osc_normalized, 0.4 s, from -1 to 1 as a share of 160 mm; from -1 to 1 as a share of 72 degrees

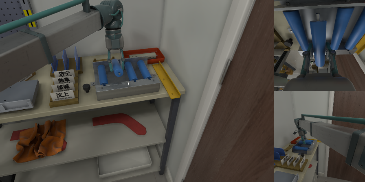R 639 588 84, 0 -24 -97, 100 0 0, 34. Base. Camera 563 -89 522, 18 74 -65, 97 -23 1

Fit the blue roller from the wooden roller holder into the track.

[0.002, 0.003, -0.098, 0.000, 0.000, 0.000, 0.45, 0.000, 0.000, 0.000]
